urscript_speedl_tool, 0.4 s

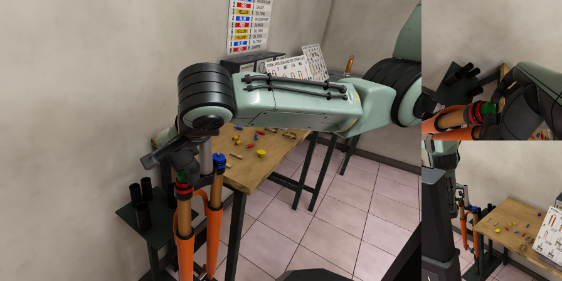R -48 315 413, 19 97 17, -59 -3 81, 10, tips 22 35 129, 24 75 131, 8 54 76, -14 52 68. Base. Camera 622, 2 48 88, 100 -3 0

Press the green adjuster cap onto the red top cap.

speedl(in_tool([-0.005, 0.001, -0.014, 0.00, 0.00, 0.00]), a=5)
rq_move(255)
set_thumb([0.000, 0.000, 0.000])
set_index([0.000, 0.002, 0.001])
set_middle([0.000, 0.000, 0.000])
set_ring([0.000, 0.000, 0.000])
set_base([0.000, 0.000, 0.000])
